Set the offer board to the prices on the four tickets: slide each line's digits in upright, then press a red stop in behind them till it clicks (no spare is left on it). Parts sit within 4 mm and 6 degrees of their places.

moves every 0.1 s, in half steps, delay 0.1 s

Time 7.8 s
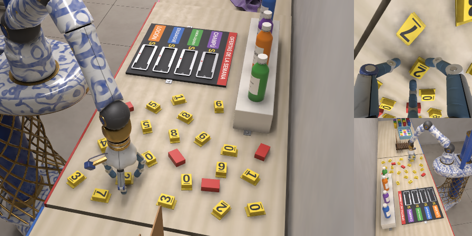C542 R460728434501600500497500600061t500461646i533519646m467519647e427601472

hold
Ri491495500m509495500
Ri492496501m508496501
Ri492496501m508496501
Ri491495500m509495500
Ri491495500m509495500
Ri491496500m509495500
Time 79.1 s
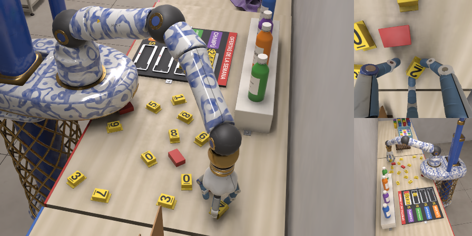C542 R525728413500600500573500431047t500461647i525511649m474511649e491628476

R497466514500496500500
R495450541500486500500
R492448568500476500500
R487462599501464502500
R483482620501454502500e489426578
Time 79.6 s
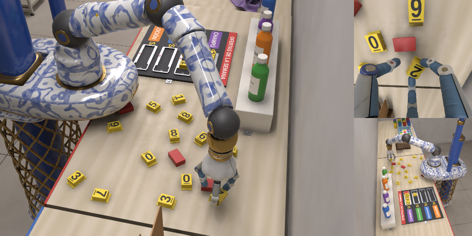C542 R524718423501600499581499441047t500461647i526511649m474512649e489614487

R481494631501448502500e485432578
R482498633503448501500e478438572
R482500633503448501500
R483500631501448502500
R483498631501448502500
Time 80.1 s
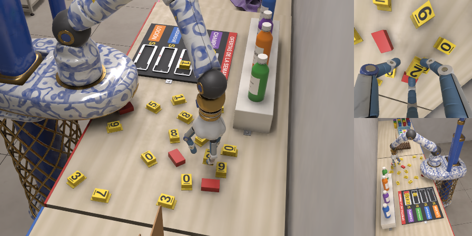C542 R519717456501600499598499483047t500461647i526511649m474512649e482597505

R482498629501448502500
R480500630501448502500
R482500629503448501500
R482500629503448501500e471478555
R482498629501448502500
